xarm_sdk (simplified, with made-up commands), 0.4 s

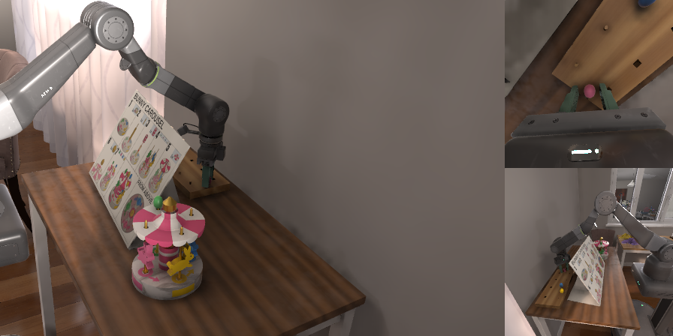R 704 -16 841, 0 0 -100, 69 72 0, 40. Base. Camera 10 -1172 1570, 53 72 -45, 83 -55 10
arm.set_servo_cartesian([703.8, -16.3, 840.8, -179.9, -0.1, 136.3])
arm.set_gripper_position(308)
base.move(0.0, 0.0, 0.0)

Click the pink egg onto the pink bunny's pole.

arm.set_servo_cartesian([703.8, -16.3, 841.0, -180.2, 0.1, 136.3])
arm.set_gripper_position(0)
base.move(-0.1, -0.1, 0.0)
